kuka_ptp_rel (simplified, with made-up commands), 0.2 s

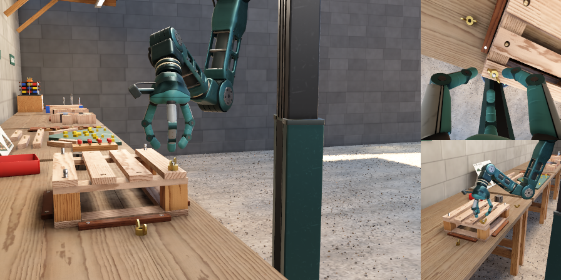R joints -58 12 115 25 -94 148, 248 355 171, 0 0 -100, 16 -99 0, 52, tips 0 -37 152, 29 16 152, -28 16 153. Torso joints 812. Base. Camera 173 1365 306, -2 -99 -13, -100 2 0

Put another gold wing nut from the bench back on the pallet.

PTP_REL {A1 -1.65, A2 6.43, A3 -8.97, A4 -2.37, A5 3.25, A6 1.75}
GRIP(54.2)
SET_thumb({thumb_x 0.0, thumb_y 2.7, thumb_z 0.2})
